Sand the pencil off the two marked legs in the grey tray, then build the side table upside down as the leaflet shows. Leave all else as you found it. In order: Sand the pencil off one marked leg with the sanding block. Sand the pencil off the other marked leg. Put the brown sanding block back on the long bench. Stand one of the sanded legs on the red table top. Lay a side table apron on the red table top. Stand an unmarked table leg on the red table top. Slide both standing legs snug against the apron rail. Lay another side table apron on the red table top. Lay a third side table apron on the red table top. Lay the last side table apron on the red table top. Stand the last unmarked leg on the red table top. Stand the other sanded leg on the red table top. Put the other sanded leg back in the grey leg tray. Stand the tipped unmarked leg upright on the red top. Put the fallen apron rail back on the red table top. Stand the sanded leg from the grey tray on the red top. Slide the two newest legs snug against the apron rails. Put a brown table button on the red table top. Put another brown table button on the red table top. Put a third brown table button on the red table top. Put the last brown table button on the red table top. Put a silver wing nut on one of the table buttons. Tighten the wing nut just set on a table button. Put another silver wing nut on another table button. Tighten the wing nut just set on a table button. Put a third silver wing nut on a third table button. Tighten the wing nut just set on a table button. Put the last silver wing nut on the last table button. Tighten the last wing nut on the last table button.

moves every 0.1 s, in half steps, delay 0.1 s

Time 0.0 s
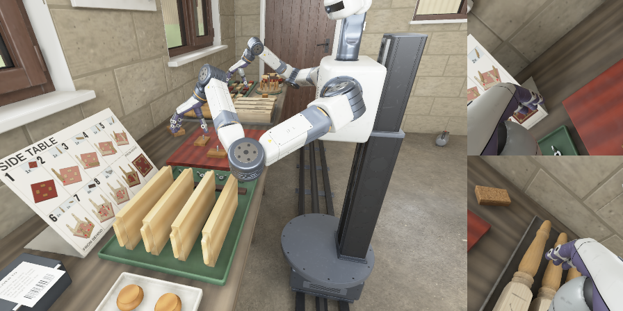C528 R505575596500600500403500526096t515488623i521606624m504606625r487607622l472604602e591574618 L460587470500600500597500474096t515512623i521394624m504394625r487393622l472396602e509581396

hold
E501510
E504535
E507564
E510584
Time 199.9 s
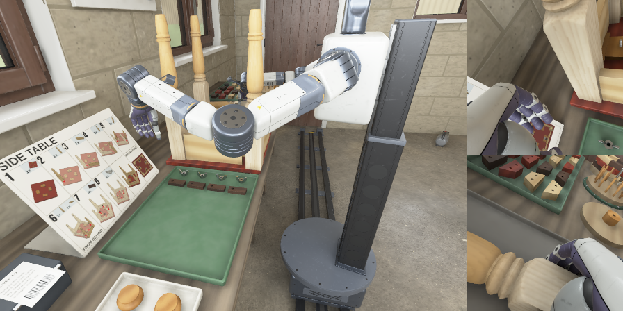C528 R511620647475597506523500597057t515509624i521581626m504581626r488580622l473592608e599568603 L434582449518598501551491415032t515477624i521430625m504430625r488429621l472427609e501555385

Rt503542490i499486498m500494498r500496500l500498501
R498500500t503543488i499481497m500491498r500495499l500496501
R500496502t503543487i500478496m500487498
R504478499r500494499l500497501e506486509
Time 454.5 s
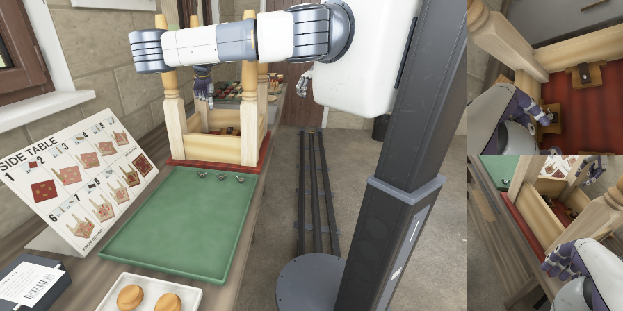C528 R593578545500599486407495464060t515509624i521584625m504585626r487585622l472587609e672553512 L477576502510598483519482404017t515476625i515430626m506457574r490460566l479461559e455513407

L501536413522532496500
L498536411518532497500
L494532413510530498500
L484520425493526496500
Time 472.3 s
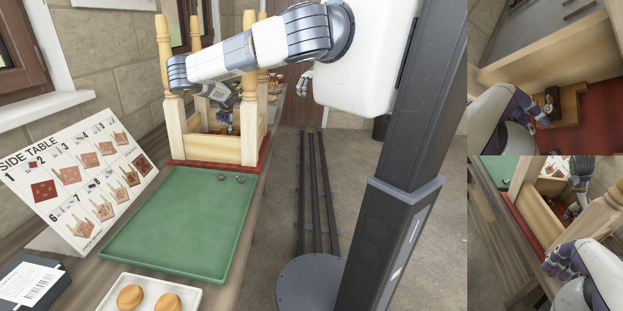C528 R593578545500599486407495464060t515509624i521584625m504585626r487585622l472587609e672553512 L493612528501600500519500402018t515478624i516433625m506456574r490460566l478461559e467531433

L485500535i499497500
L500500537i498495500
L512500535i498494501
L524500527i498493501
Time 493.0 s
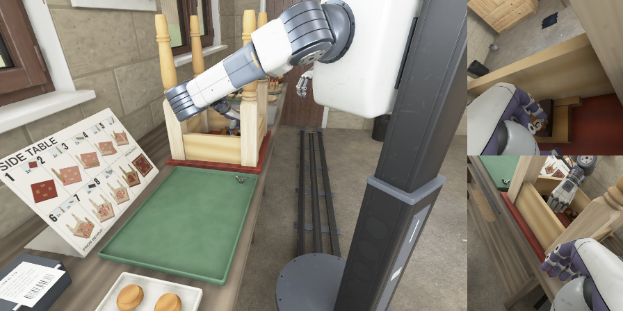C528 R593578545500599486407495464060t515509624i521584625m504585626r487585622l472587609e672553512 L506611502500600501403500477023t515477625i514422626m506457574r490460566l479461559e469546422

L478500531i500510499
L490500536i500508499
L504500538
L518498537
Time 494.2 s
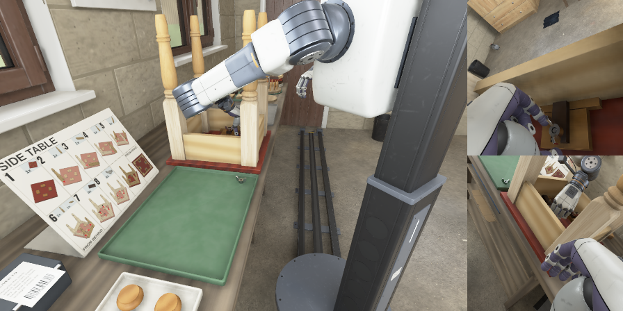C528 R593578546500599486407495464060t515509624i521584625m504585626r487585622l472587609e672553512 L511612508499600501403500477020t515477625i514429625m506457574r490460566l479461559e472546428

L481500470
L472502478i501501500e484490478
L465500488i501504499
L463500500i501506499
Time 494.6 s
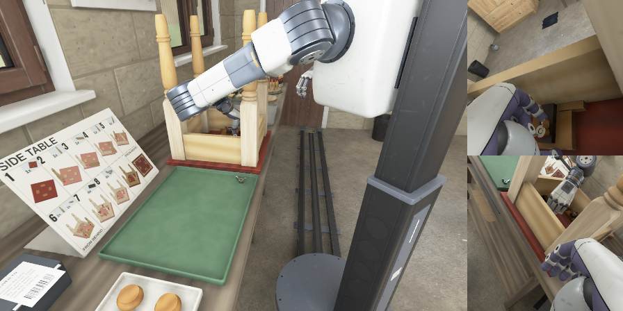C528 R593578545500599486407495464060t515509624i521584625m504585626r487585622l472587609e672553512 L509612503500600501403500477023t515477625i514422626m506457574r490460566l479461559e469546423

L467500514i501508499
L470500525i501509499
L481500534i501509499
L493500539i500507499
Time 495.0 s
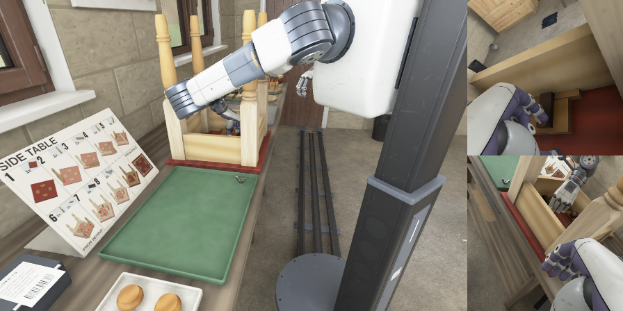C528 R593578545500599486407495464060t515509624i521584625m504585626r487585622l472587609e672553512 L503612504500600500403500477021t515478625i515426626m506457574r490460566l479461559e469545424

L508500539i500504499
L521498534i499501500
L530500523i499498500
L533500511i499496501
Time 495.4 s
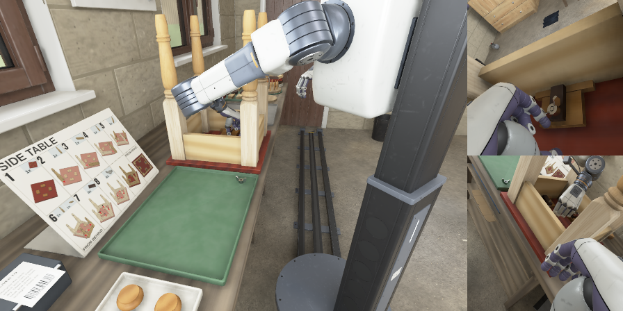C528 R593578545500599486407495464060t515509624i521584625m504585626r487585622l472587609e672553512 L503612510500600500403500477017t515477625i516435624m506457574r490460566l479461559e472545430

L537502498i499494501
L534502485i499493501
L525502474i498492501
L515502468i499493501
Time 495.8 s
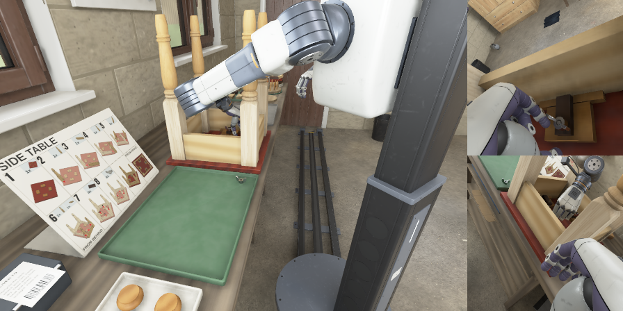C528 R593578546500599486407495464060t515509624i521584625m504585626r487585622l472587609e672553512 L509612511500600501403500477018t515477625i515433625m506457574r490460566l479461559e473546431

L501500466i499494501
L491500468e482492471
L489500480i500499500
Li501502500
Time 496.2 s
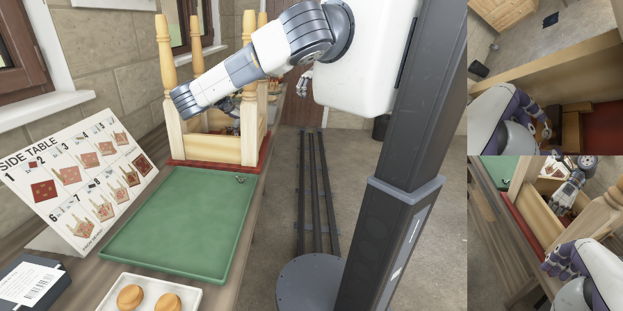C528 R593578546500599486407495464060t515509624i521584625m504585626r487585622l472587609e672553512 L510612505499600501403500477022t515477625i514424626m506457574r490460566l479461559e471546425

L497502497i501504500
Li501505500
L498500499i501506500
Li501506499
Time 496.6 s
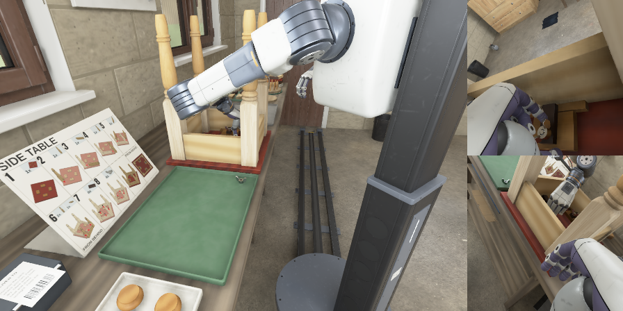C528 R593578546500599486407495464060t515509624i521584625m504585626r487585622l472587609e672553512 L510612504500600501403500477022t515478625i514424626m506457574r490460566l479461559e470546424

Li502507499
hold
Li501506499
Li501506499
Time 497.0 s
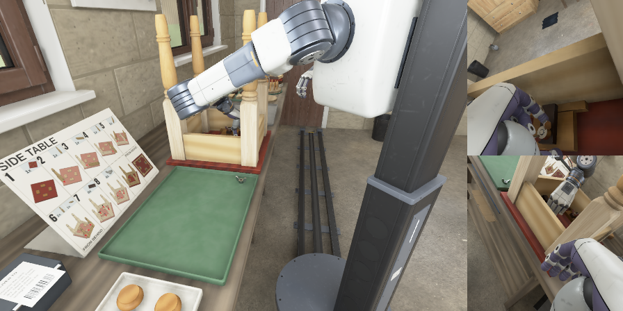C528 R593578546500599486407495464060t515509624i521584625m504585626r487585622l472587609e672553512 L510612504500600501403500477021t515478625i515427626m506457574r490460566l479461559e470546424

Li500507499
hold
hold
Li501506499
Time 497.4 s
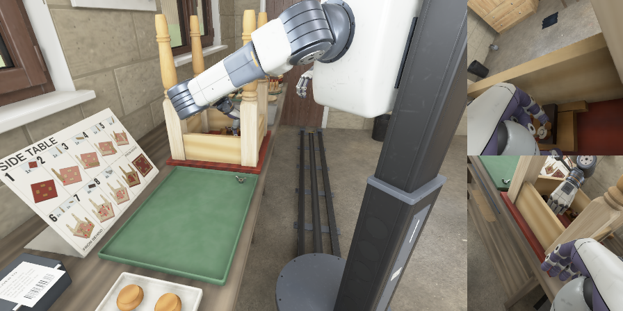C528 R593578546500599486407495464060t515509624i521584625m504585626r487585622l472587609e672553512 L510612504500600500403500477020t515478625i515428625m506457574r490460566l479461559e470546424

L496500499
L493500496i501506499
L487500494
L485500492
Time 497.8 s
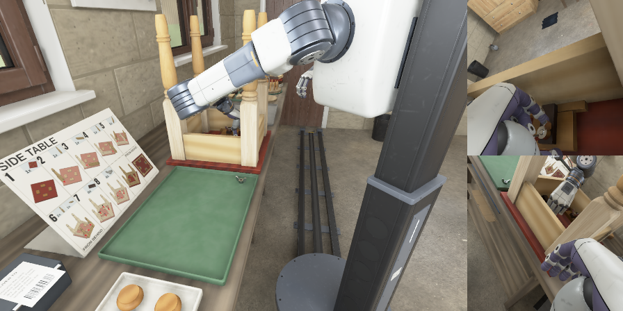C528 R593578546500599486407495464060t515509624i521584625m504585626r487585622l472587609e672553512 L510612504500600500403500477020t515478625i515428625m506457574r490460566l479461559e470546424

L484500494
L483500496i500508499
L481500497
L480500499
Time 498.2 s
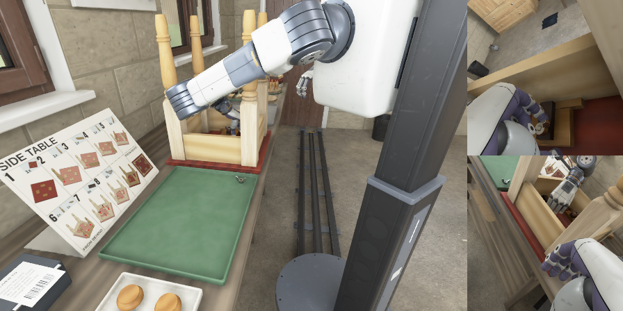C528 R593578546500599486407495464060t515509624i521584625m504585626r487585622l472587609e672553512 L508612503500600501403500477021t515477625i515425626m506457574r490460566l479461559e469546423

L480500501i501512498
L478500504i501514497
L478500507i502516497
L478500510i502518497
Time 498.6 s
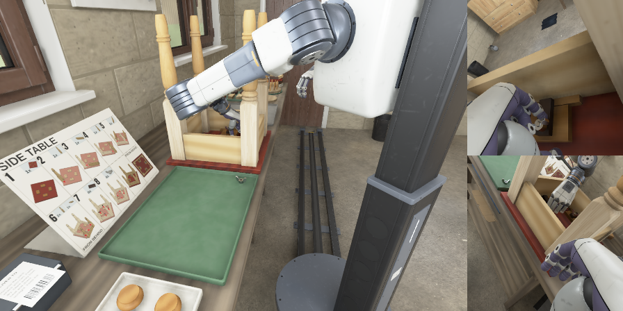C528 R593578545500599486407495464060t515509624i521584625m504585626r487585622l472587609e672553512 L506612503500600500403500478023t515477625i515421626m506457574r490460566l479461559e469545423

L500502500500500500500i501521497
Li500522496
Li501522495
Li502519495
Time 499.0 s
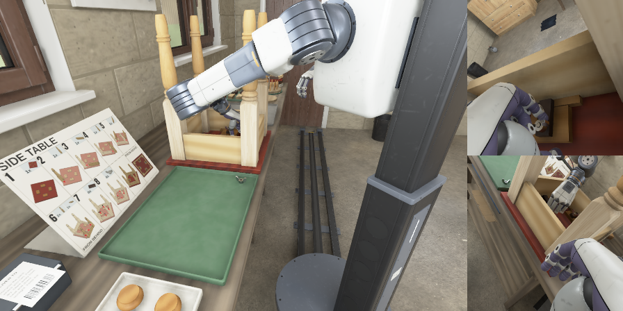C528 R593578545500599486407495464060t515509624i521584625m504585626r487585622l472587609e672553512 L507612503501600500402501479021t515478625i515426626m506457574r490460566l479461559e469546423

Li502519496
Li502519496
L486500498
L480500499
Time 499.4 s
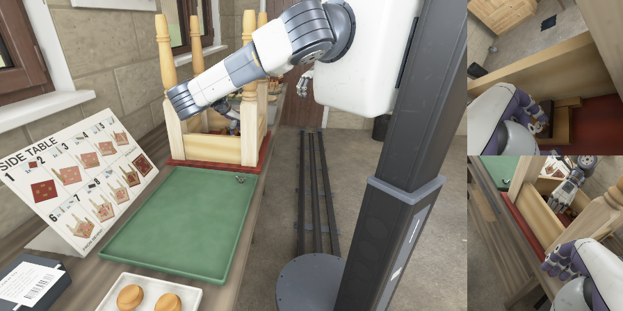C528 R593578546500599486407495464060t515509624i521584625m504585626r487585622l472587609e672553512 L507612503501600500402501478020t515477625i515427625m506457574r490460566l479461559e470546423

L476500497i502520495
L471500496i503521495
L470500498
L473500498i503523494
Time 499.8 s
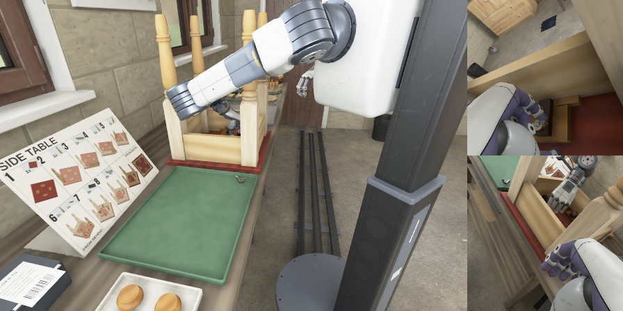C528 R594578546500599486407495464060t515509624i521584625m504585626r487585622l472587609e672553512 L506612502501600500402501479022t515477625i514424626m506457574r490460566l479461559e469546423

L476500497i503525494
Li503527493
L486498501i503529493
L506490505500496503500i503530492
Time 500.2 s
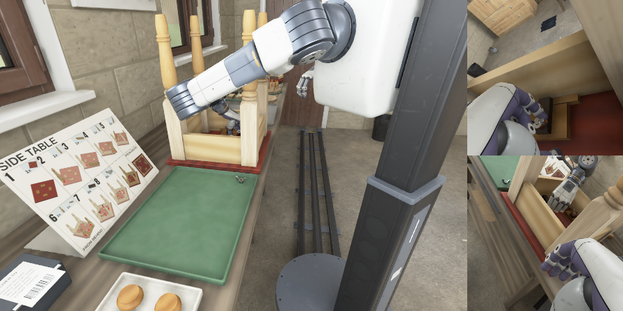C528 R594578546500599486407495464060t515509624i521584625m504585626r487585622l472587609e672553512 L505612502501600500402501479023t515477625i515422626m506457574r490460566l479461559e469546423

L517472504503492503500t500496499i501513497
L508446499507482501500t501492498i502508498m500500498r500499498l500500499
L486426485511472496500t501488497i501504499m500500497r500500497l500500497
L472428462512466492500t501490498i501503500m500500497r500500497e456466411
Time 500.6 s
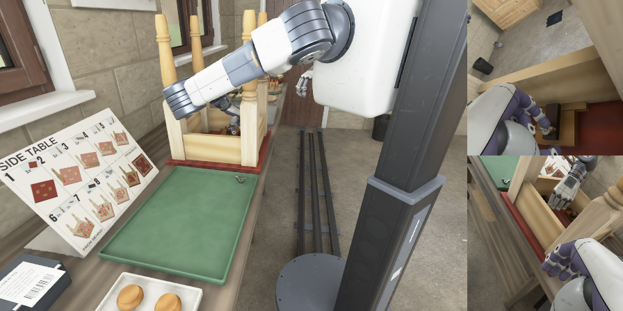C528 R593578546500599486407495463060t515509624i521584625m504585626r487585622l472587609e672553512 L507605502500600503404501471011t515472624i516435623m506457573r490460565l479461559e468544421

L462436440511462491500t499505501i499496502m500500502r500500502l500500502
L454442425508462491500t499509502m500500502r500500502l500500502
L447442414502464491500
L444446409499466492500m500499501r500500501l500500501
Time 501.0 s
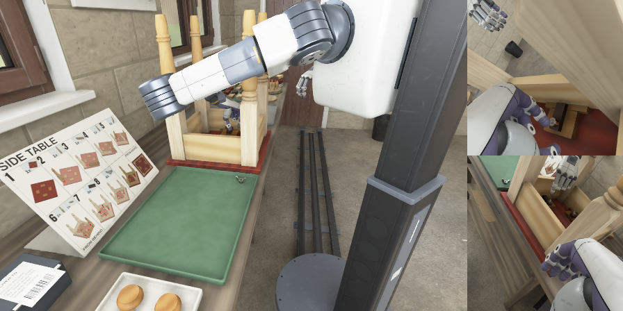C528 R593578546500599486407495464060t515509624i521584625m504585626r487585622l472587609e672553512 L500593491504599510414508449014t515474624i515432625m506457573r490460565l479461559e460537401

L443450410494466492500
L439456415487466494500
L433466425481468497500
L425486437476470497500
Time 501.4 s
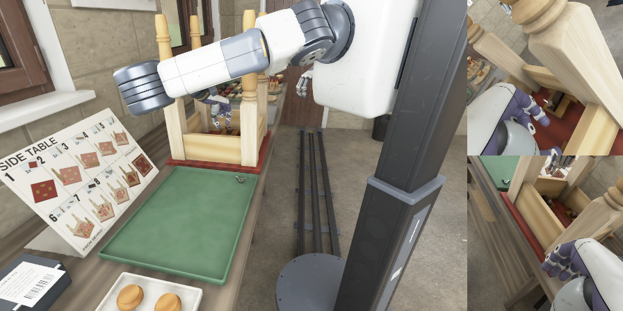C528 R593578545500599486407495464060t515509624i521584625m504585626r487585622l472587609e672553512 L488583474506600506429508430017t515476624i515431625m506456574r490460566l478461560e457527379

L425500455472476502500
L439508476471492509500
L470502489476500516500
L515488495487498518500
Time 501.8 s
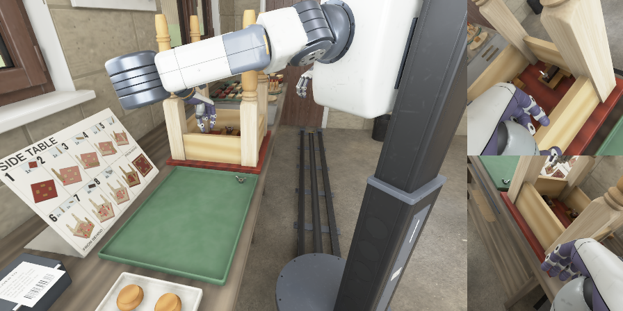C528 R593578545500599486407495464060t515509624i521584625m504585626r487585622l472587609e672553512 L476583465503599489437494422017t515476624i515431625m506456574r490460566l478461560e457522372

L549488484500488516500
L560518459508478509500
L557556438513474503500
L556578432513476501500
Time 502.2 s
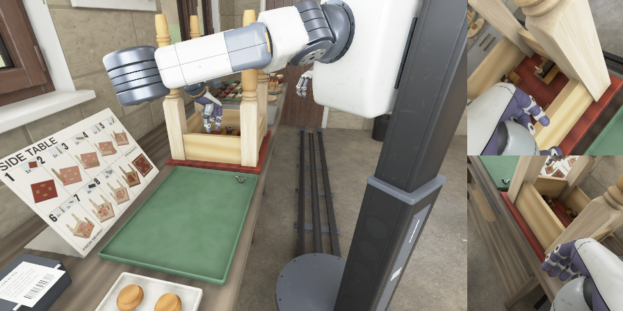C528 R593578546500599486407495464060t515509624i521584625m504585626r487585622l472587609e672553512 L483584460496599488446488416017t515476624i515431625m506456574r490460566l478461560e458520370

L558584437513480498500
L558584442510482498500
L561584445508482497500
L563582446508484497500
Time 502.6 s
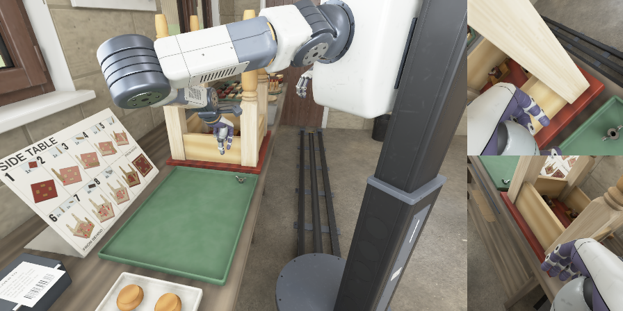C528 R593578546500599486407495464060t515509624i521584625m504585626r487585622l472587609e672553512 L494600448498600495458495409017t515476624i515431625m506456574r490460566l478461560e461516359

L559576451507488498500
L546558463506492500500
L531536477506494500500
L515518489503496500500
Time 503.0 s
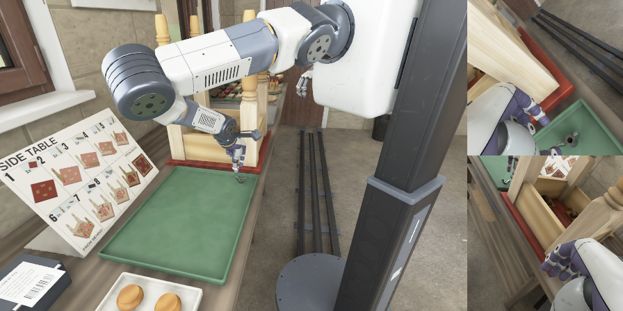C528 R593578545500599486407495464060t515509624i521584625m504585626r487585622l472587609e672553512 L505613440499600500465499406017t515476624i515431625m506456574r490460566l478461560e463520357

hold
hold
hold
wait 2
L497518500
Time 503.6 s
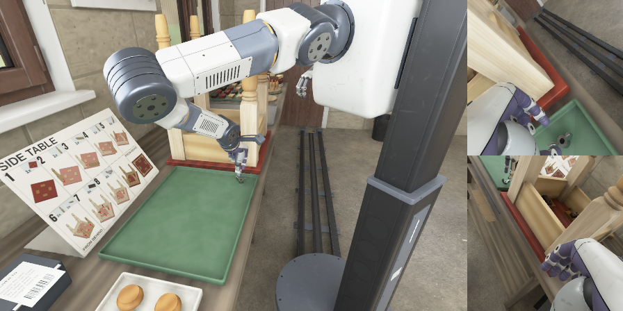C528 R593578545500599486407495464060t515509624i521584625m504585626r487585622l472587609e672553512 L506615439500600500467500406017t515476624i515431625m506456574r490460566l478461560e463521357

L497534500498502499500
L497544500e497522516
L497540500
L500530500
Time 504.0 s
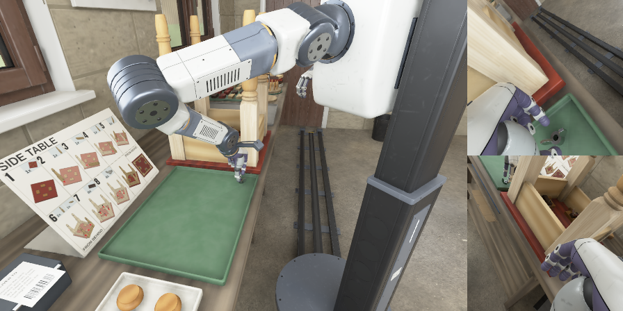C528 R593578545500599486407495464060t515509624i521584625m504585626r487585622l472587609e672553512 L505621439500600500466500406017t515476624i515431625m506456574r490460566l478461560e463524358

L501522498
hold
L500504500
hold
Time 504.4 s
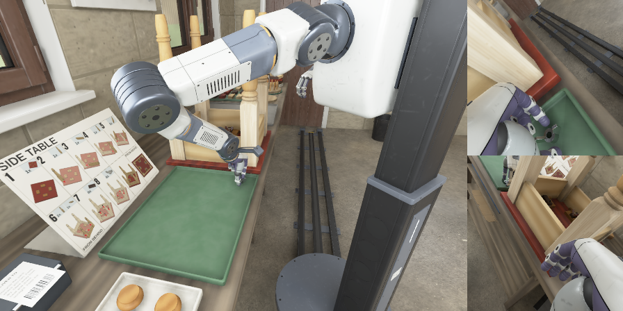C528 R593578545500599486407495464060t515509624i521584625m504585626r487585622l472587609e672553512 L506624439500600500466500406017t515476624i515431625m506456574r490460566l478461560e463527360

Lt500489500i500511500
Lt500495499i500504499r500500499l501500499
Lt501490498i501509498m500500497r500500497l501500497
Lt501488497i502512497
Lm500500497r500500497
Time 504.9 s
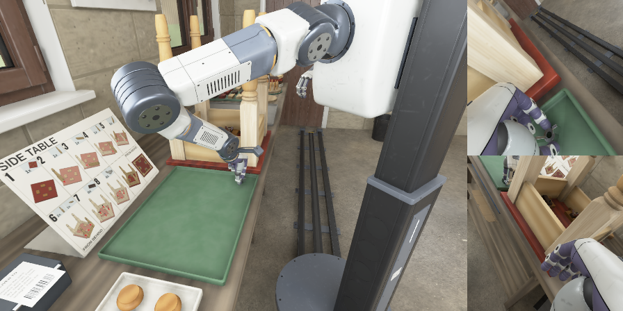C528 R593578546500599486407495464060t515509624i521584625m504585626r487585622l472587609e672553512 L505625439500600500466500406007t515469624i516437625m506456574r490460565l479461559e463527360

Lm500500497r500500497l501500497
L500490500i501509497m500500497
L500468500m500500497r500500497
L500450500m500500497r500500497l500500498
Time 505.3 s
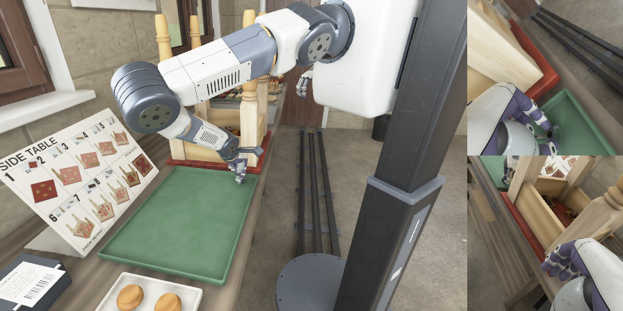C528 R593578545500599486407495464060t515509624i521584625m504585626r487585622l472587609e672553512 L505624439500600500466500406005t515467624i516439625m506456569r490460561l479461555e463527360

L500448500t501492498i501507498m500500497l500500498
L500462500t501495499i501504499m500500497r500499498
L500482500t501496499i501503499l500499499
Li500503499r499498500
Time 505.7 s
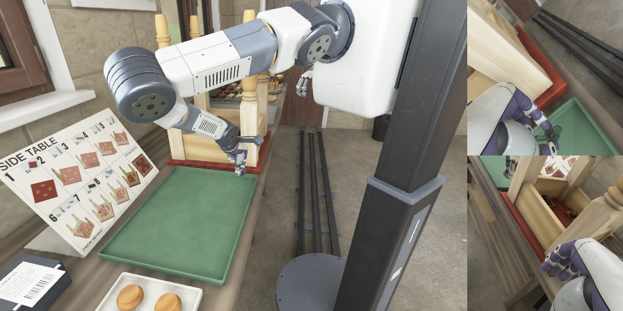C528 R593578545500599486407495464060t515509624i521584625m504585626r487585622l472587609e672553512 L505615439500600500466500406005t515467624i516439625m506456566r491460558l479461553e463521358

L500500500m500500501l500499501
hold
L500496500
L499478502497506497500
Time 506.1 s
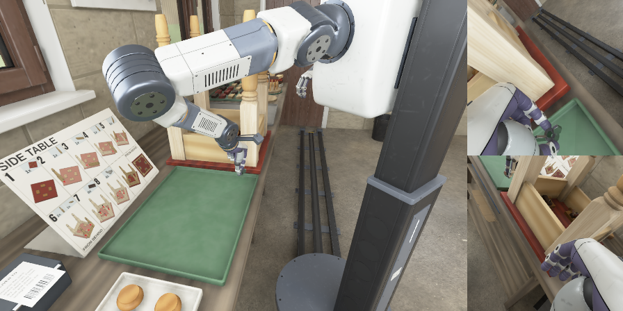C528 R593578546500599486407495464060t515509624i521584625m504585626r487585622l472587609e672553512 L505615439500600500466500406005t515468624i515438625m507456566r490458559l479459553e463520357

L495460503493512496500
L490462505490520494500
L490474505488526489500
L483488507486532488500
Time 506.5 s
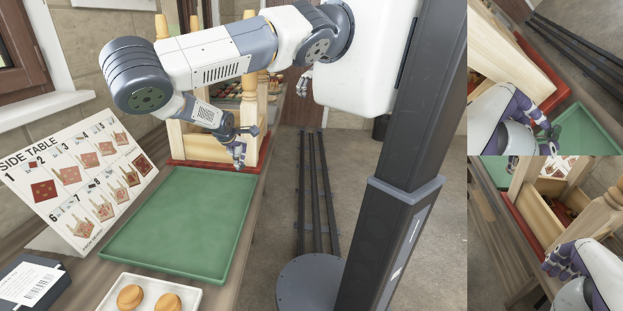C528 R593578545500599486407495464060t515509624i521584625m504585626r487585622l472587609e672553512 L505609439502600496459497409005t515467624i515438625m507456566r490458559l479459553e462517357

L478494510486536485500
L470500513488536484500
L463504515488536484500
L449506519490536484500
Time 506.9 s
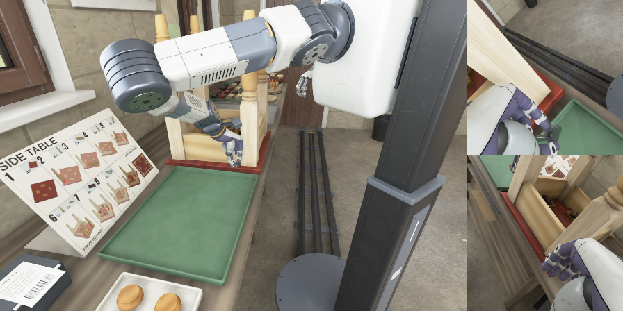C528 R593578545500599486407495464060t515509624i521584625m504585626r487585622l472587609e672553512 L501608441509599486440494420005t515467624i515438625m507456566r490458559l479459553e461519362

L435508520492536482500t500496499i501505499m500500501r500500501
L415504521495534482500t500495499
L400498524499532483500i501506498m500500499r500500499
L393478526509526487500t501494498i501507498l500500499
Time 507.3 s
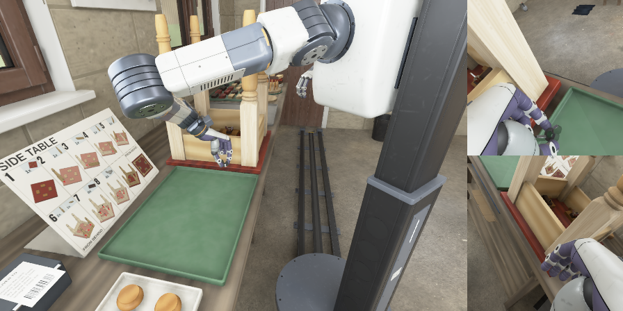C528 R593578545500599486407495464060t515509624i521584625m504585626r487585622l472587609e672553512 L489609444515596477423497437005t515467624i516438625m507456567r490458559l479459554e459525370

L397458527516516490500t501493498
L420436534524504497500t501492498i501507498r500499499l500499499
L446418541530496502500m500499499r500499499l500499499e495472490
L482414551534488506500r500499498e497462476
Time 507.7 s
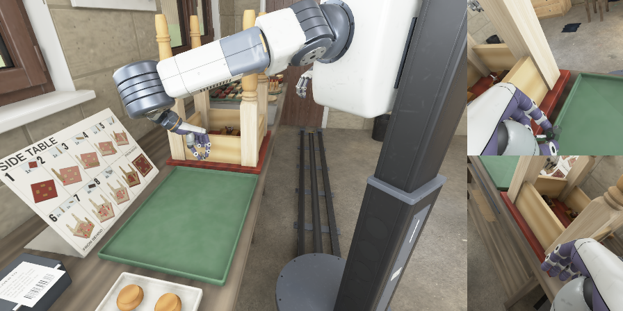C528 R593578546500599486407495464060t515509624i521584625m504585626r487585622l472587609e672553512 L470602450520597484416509447005t515467624i516439625m507456565r490458558l478459553e458527376

L514418560535484509500
L540438570533480508500t501492498i501508498m500500499
L552456580531480504500l500500499
L556482591530480497500t501491497i501509497m500500499
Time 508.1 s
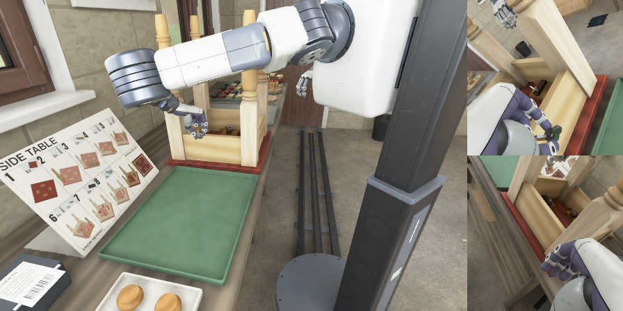C528 R593578545500599486407495464060t515509624i521584625m504585626r487585622l472587609e672552512 L470586462515598508420517442005t515467624i516439625m507455564r490457557l478458552e458521371

L553504597529480491500t501490497i501510497m500500499
L551520600526478485500t502489497i502511497
L548530597521474482500
L546544593510470479500e505552558
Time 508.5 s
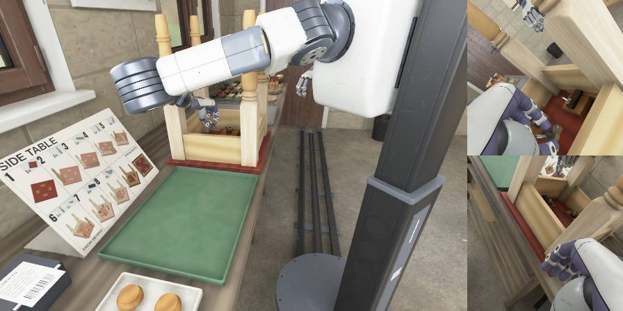C528 R593578546500599486407495464060t515509624i521584625m504585626r487585622l472587609e672553512 L481585481517594528430532436005t515467624i516439625m507455563r490457556l478458551e458526376

L543558585499470480500
L540570572484474488500
L536574553471482496500
L522566533467488508500
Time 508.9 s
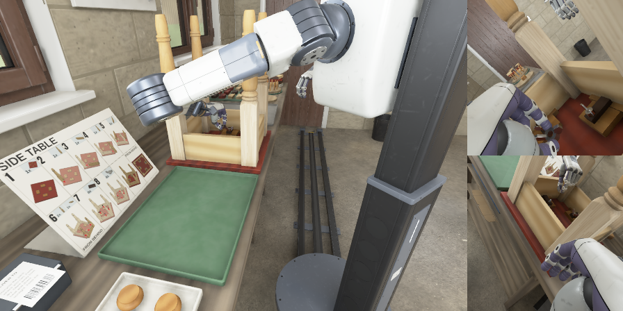C528 R593578545500599486407495464060t515509624i521584625m504585626r487585622l472587609e672553512 L489595497523592532447540425005t515467624i516439625m507455563r490457556l478458551e459536388

L502554513464492517500
L481538497468496525500
L466526487472496526500e490456539
L461516484477496523500t501491498i501509497e490458526
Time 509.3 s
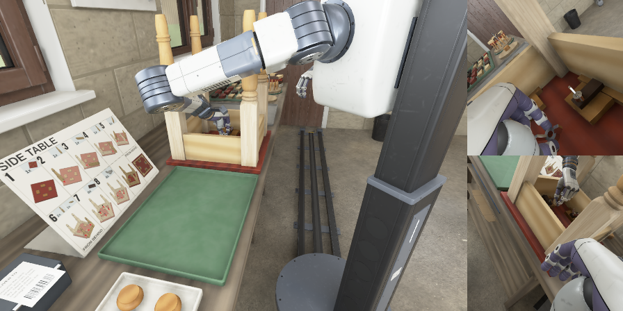C528 R593578546500599486407495464060t515509624i521584625m504585626r487585622l472587609e672553512 L490607501513598512449517415005t515467624i516439625m507455563r490457556l478458551e458532401

L466510487483496517500t501490497i501510496e494470516
L480504493491498511500t501491498i501509497
Lt501494498i500505498
Lt501495499i501504499m500500501r500500501l501500501
